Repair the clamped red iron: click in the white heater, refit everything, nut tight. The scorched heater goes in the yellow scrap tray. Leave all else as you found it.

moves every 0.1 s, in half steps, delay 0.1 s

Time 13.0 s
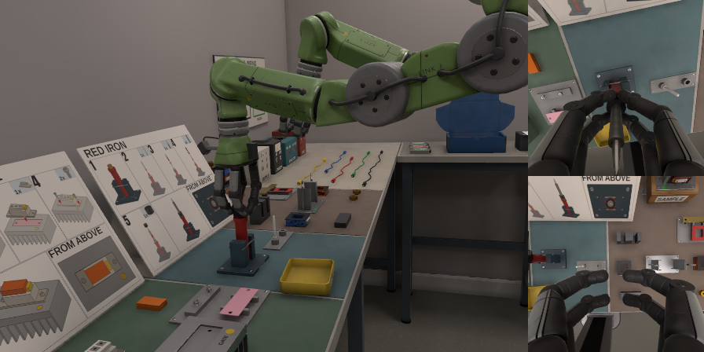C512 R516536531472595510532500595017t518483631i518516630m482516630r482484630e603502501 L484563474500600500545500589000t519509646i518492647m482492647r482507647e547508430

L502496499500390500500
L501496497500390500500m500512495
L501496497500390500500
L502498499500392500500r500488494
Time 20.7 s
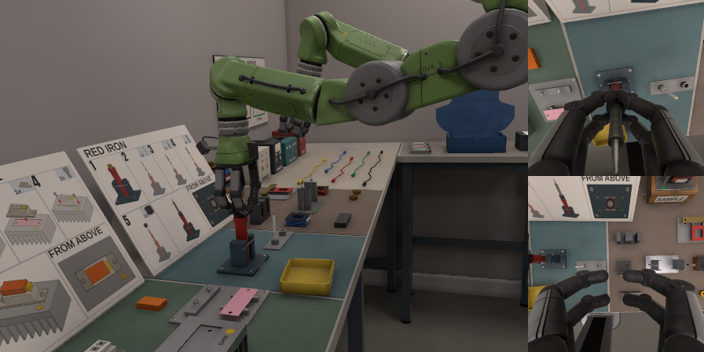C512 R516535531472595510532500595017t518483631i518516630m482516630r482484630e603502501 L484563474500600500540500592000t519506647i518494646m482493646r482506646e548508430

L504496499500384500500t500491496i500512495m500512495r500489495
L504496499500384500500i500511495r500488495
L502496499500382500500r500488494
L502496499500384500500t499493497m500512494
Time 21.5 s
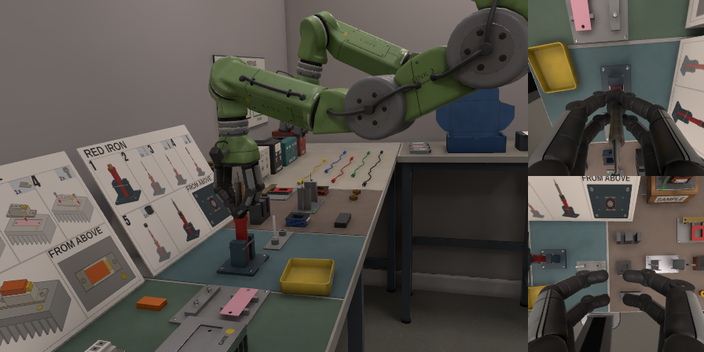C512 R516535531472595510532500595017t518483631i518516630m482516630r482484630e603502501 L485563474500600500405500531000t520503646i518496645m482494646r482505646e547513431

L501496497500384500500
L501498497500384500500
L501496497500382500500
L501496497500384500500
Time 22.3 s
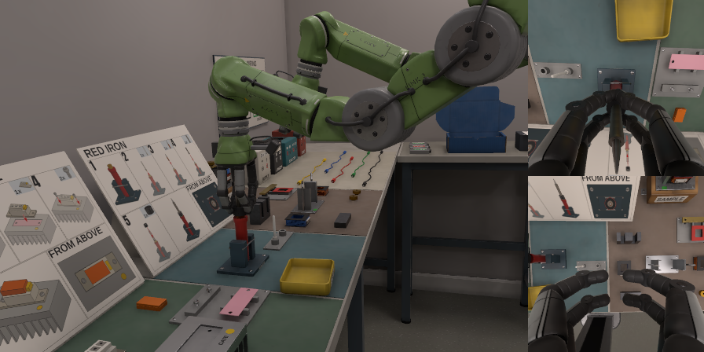C512 R516535531472595510532500595017t518483631i518516630m482516630r482484630e603502501 L484563475500600500489500401000t520502645i518496646m482493646r482505646e546518431

L503498497500384500500
L503498497500384500500
L503496497500384500500
L503496497500384500500
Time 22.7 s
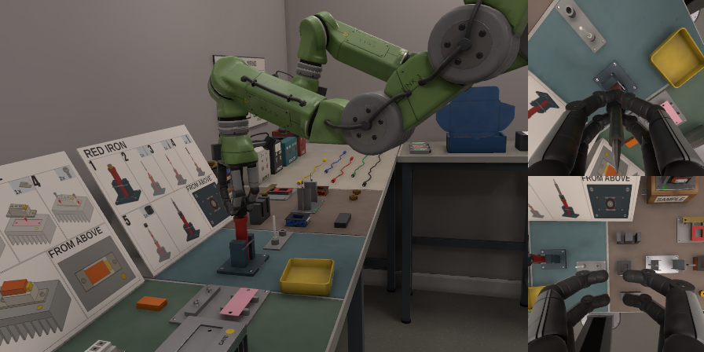C512 R516536531472595510532500595017t518483631i518516630m482516630r482484630e603502501 L484563475500600500557500418000t520502645i518496646m482493646r482505646e546519431

L503498497500382500500
L503498497501390502500
L503498497501430502500
L503498497500472500500
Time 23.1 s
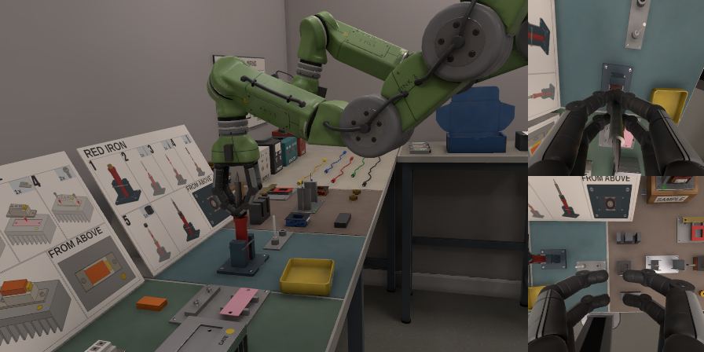C512 R516536531472595510532500595017t518483631i518516630m482516630r482484630e603502501 L484563475500600500599500486000t520502645i518496646m482493646r482505646e546520431

hold
hold
L504498499500506500500
L504498499500512500500t499499498i500506496m500507496r500493496
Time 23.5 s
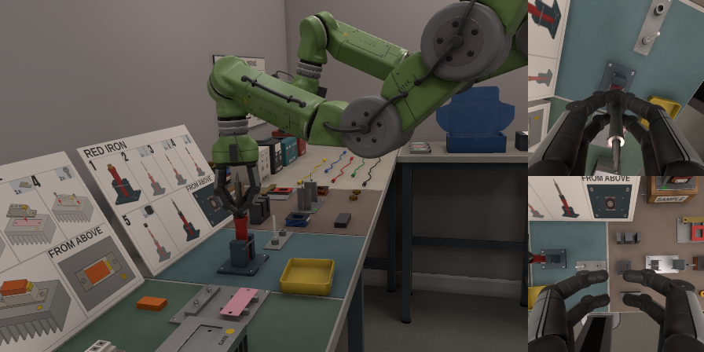C512 R516536531472595510532500595017t518483631i518516630m482516630r482484630e603502501 L484563475500600500600500499000t520502645i518496646m482493646r482505646e546520432

L503498497500526500500t499508500i500496499m500498499r500504499
L503498497500544500500t499514502i500489501m500491501r500510501
L503496497500572500500t499515502i500488501m500490501r500511501
L504496499502596499500t499512502i500488502m500490502r500511502
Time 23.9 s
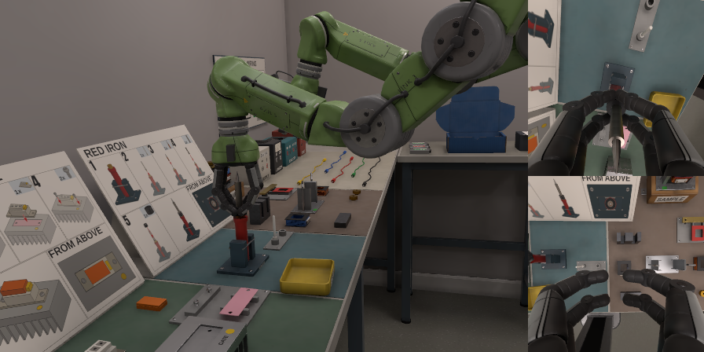C512 R516536531472595510532500595017t518483631i518516630m482516630r482484630e603502501 L484563474500600499598500481000t519508645i518492645m482491645r482508645e546520432

L502498499502606499500t500504501i500494501m500496501r500505501
L501498497500608500500i500499500m500499500r500501500
L501500497500610500500t500498500i500501500
L502500499500610500500
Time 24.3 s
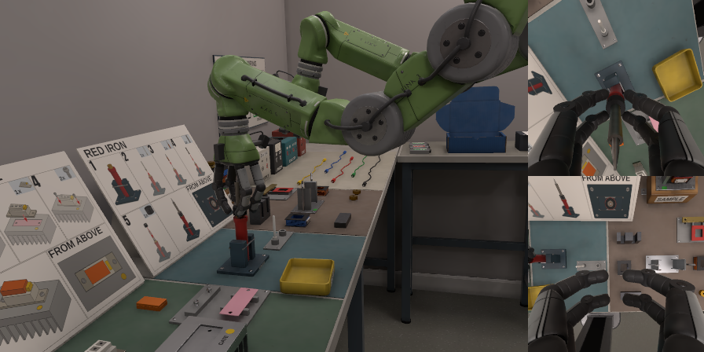C512 R516535531472595510532500595017t518483631i518516630m482516630r482484630e603502501 L485562474500600500562500421020t519518647i518482647m482483647r482517647e546519431

L502498499500608500500
L504498499500608500500
L502498499500610500500
L501498497500610500500
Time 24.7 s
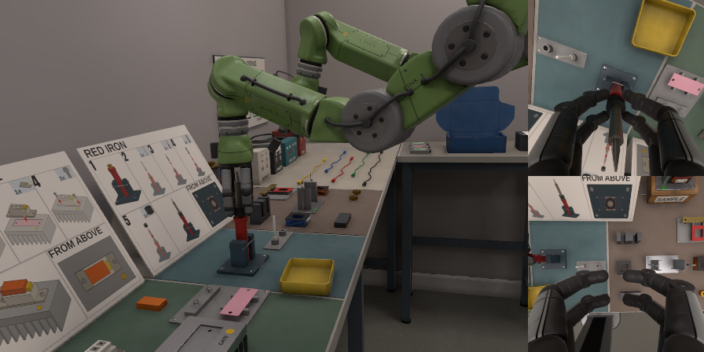C512 R516535531472595510532500595017t518483631i518516630m482516630r482484630e603502501 L485563474500600500489500401017t518517647i518483647m482483647r482517647e546518431

L501500497500608500500
L502500499500608500500
L502498499500608500500
L504498499500608500500
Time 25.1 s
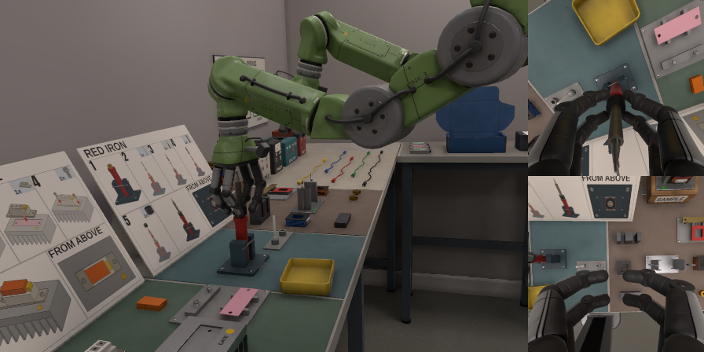C512 R516535531472595510532500595017t518483631i518516630m482516630r482484630e603502501 L484563474500600500422500437017t518517647i518483647m482483647r482517647e546516431

L501498497500608500500
L501498497501610502500
L501498497500610500500
L502498499500608500500
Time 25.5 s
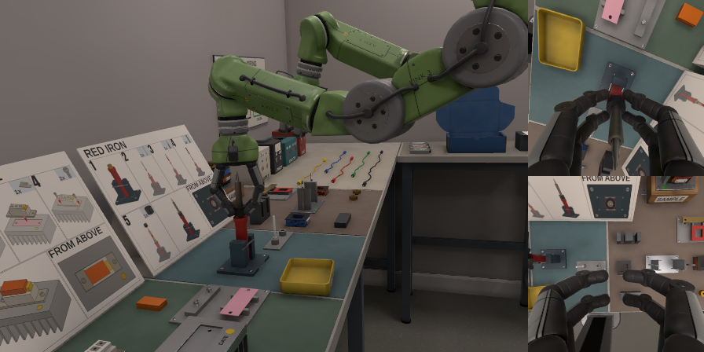C512 R516535531472595510532500595017t518483631i518516630m482516630r482484630e603502501 L484563474500600500401500510017t518517647i518483647m482483647r482517647e547514431

L502498499500608500500
L504500499500608500500
L502498499500610500500
L502498499502610499500
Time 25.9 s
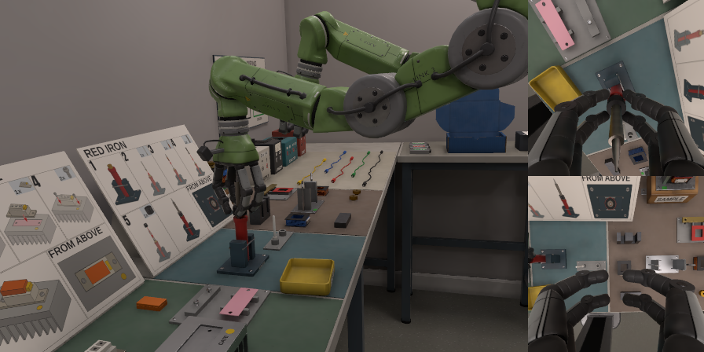C512 R516535531472595510532500595017t518483631i518516630m482516630r482484630e603502501 L484563474500600499436500577017t518517647i518483647m482483647r482517647e547512431

L501498497502610499500
L501498497500608500500
L502498499500608500500
L504498499500608500500
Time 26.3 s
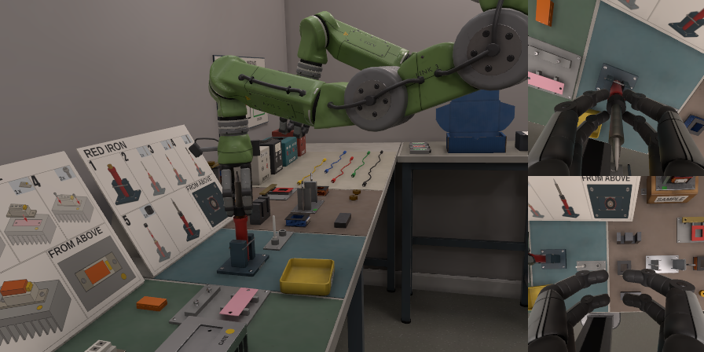C512 R516535531472595510532500595017t518483631i518516630m482516630r482484630e603502501 L484562474500600500509500600017t518517647i518483647m482483647r482517647e547509430

L503498497500610500500
L502498499500602500500
L502500499500566500500
hold
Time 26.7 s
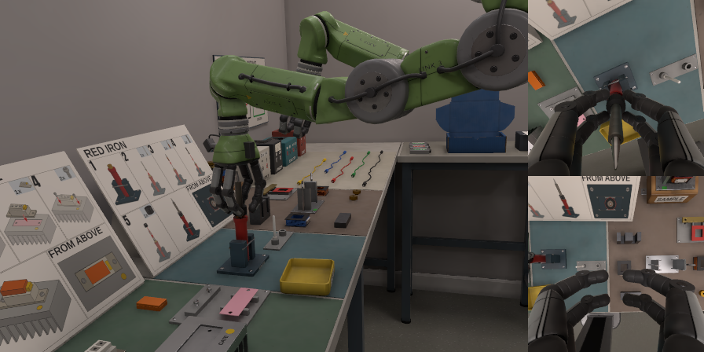C512 R516535531472595510532500595017t518483631i518516630m482516630r482484630e603502501 L485562474500600499575500566017t518517647i518483647m482483647r482517647e547506430

hold
hold
Lt500494500i500505500m500505500r500495500
hold
L502496499502498499500t500494500i500505500m500505500r500495500
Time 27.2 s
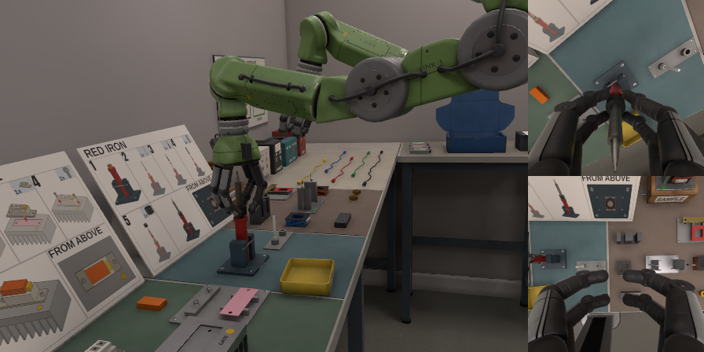C512 R516535531472595510532500595017t518483631i518516630m482516630r482484630e603502501 L485563474500600499582500557016t518515647i518484647m482484647r482516647e548506430

L502496499502496499500t500494500i500505500m500505500r500494500
L499498498501496502500t500494500i500505500m500505500r500494500
L501500497500492500500t500494500i500506500m500505500r500494500
L502500499500474500500t500496499i500506499m500506499r500499499
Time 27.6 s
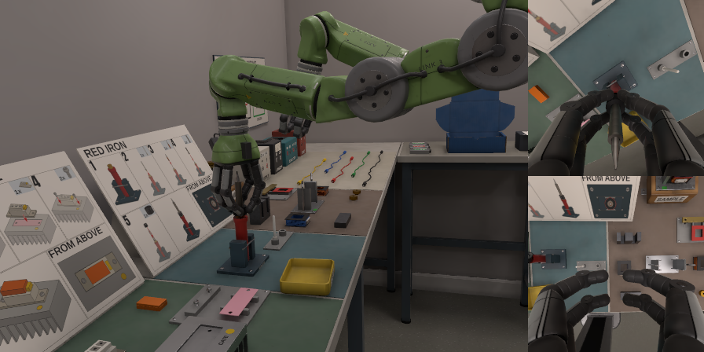C512 R516535531472595510532500595017t518483631i518516630m482516630r482484630e603502501 L484562475500600500581500559002t518508647i518490647m482490647r482510647e547506430

L501500497500450500500t500496498i500504498m500504498r500495498
L501500497500422500500t500493496i500508495m500509495r500491495
L501498497500398500500t500490494i500513493m500513493r500486493
L502498499500386500500t500491496i500511495r500488495
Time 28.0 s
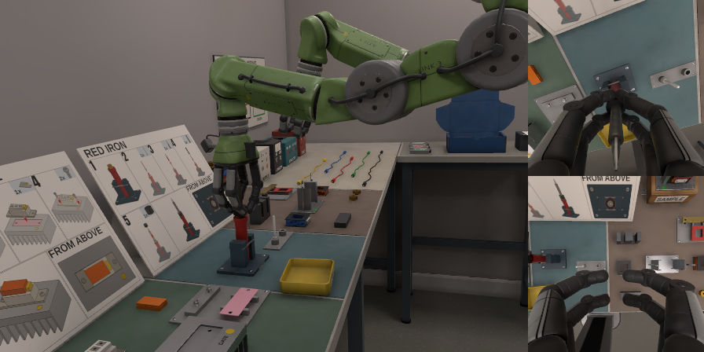C512 R516535531472595510532500595017t518483631i518516630m482516630r482484630e603502501 L484563475500600500557500582000t519506647i518492646m482492647r482508646e547507430

L502496499500384500500t499491496i500512495r500488495
L502496499498384501500t499491496m500512495
L502496499498382501500
L502496499501382502500
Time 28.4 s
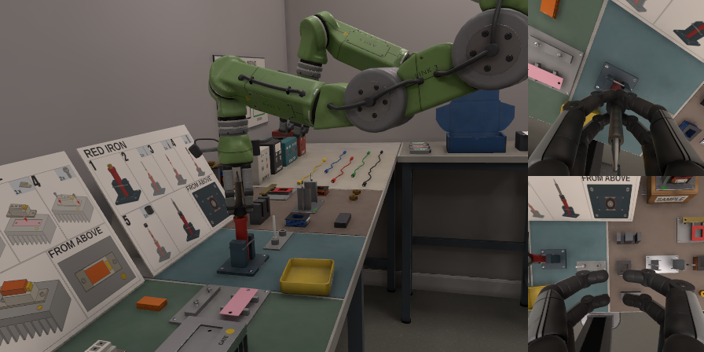C512 R516535531472595510532500595017t518483631i518516630m482516630r482484630e603502501 L484563474500600500479500598000t519505646i518493646m482493646r482506646e547510430

L501498497501384502500r500489495
L501496497500384500500
L502496499500384500500
L502498499500382500500
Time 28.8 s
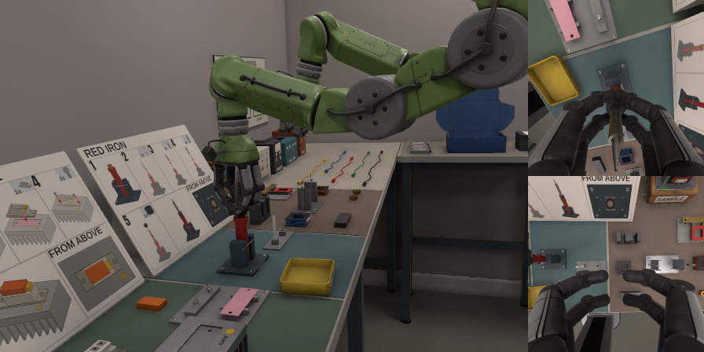C512 R516535531472595510532500595017t518483631i518516630m482516630r482484630e603502501 L484562475500600500414500550000t519505646i518494646m482493646r482505646e547513431

L504498499500382500500
L504496499500384500500
L502498499500384500500
L502498499500384500500
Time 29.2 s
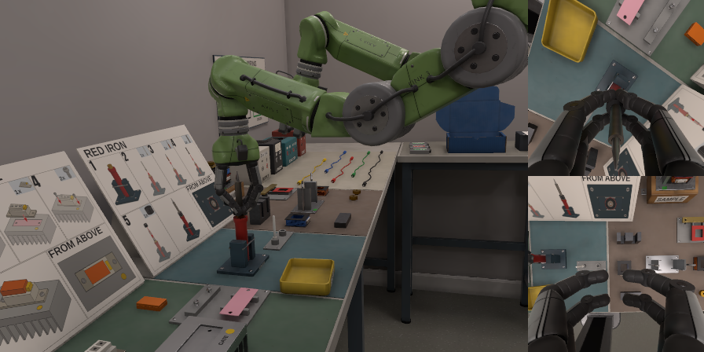C512 R516535531472595510532500595017t518483631i518516630m482516630r482484630e603502501 L484562475500600500405500469000t519505646i518494646m482493646r482505646e547515431

L504496499500382500500
L502498499500382500500
L502498499500384500500
L504496499500384500500
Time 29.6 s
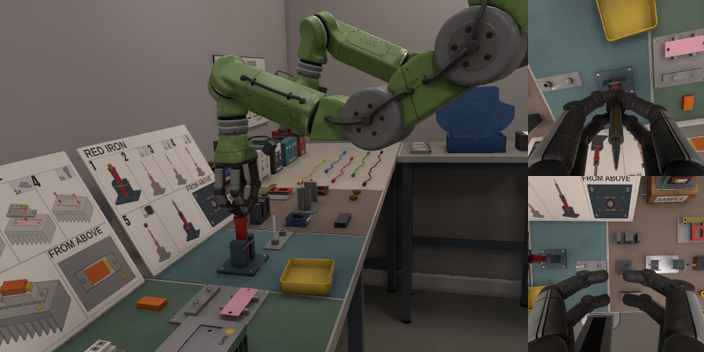C512 R516535531472595510532500595017t518483631i518516630m482516630r482484630e603502501 L484562475500600500459500409000t519505646i518494646m482493646r482505646e546517431

L502496499500384500500
L502498499500384500500
L502498499501384502500
L502496499501382502500
